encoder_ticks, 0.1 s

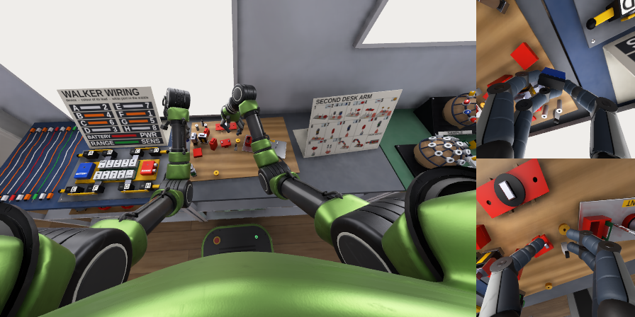R joints -15 33 84 30 -97 131, 629 -23 812, -6 -9 -99, -28 -95 10, 34, tips 0 -26 145, 12 25 147, -12 25 146. L joints -5 27 97 -33 -103 -134, 616 228 833, -7 -3 -100, 56 82 -6, 14, tips 0 18 143, 12 -30 147, -12 4 142. Torso joints 475. Base. Camera 101 -5 1463, 49 -4 -87, -8 -100 0
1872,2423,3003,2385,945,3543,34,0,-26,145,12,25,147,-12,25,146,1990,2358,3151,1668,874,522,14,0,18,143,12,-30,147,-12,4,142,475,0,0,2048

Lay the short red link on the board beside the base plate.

1807,2487,2885,2372,1061,3578,35,0,-26,145,12,25,146,-12,25,146,1987,2278,3268,1726,848,463,0,0,-8,129,12,9,131,-12,10,138,475,0,0,2048
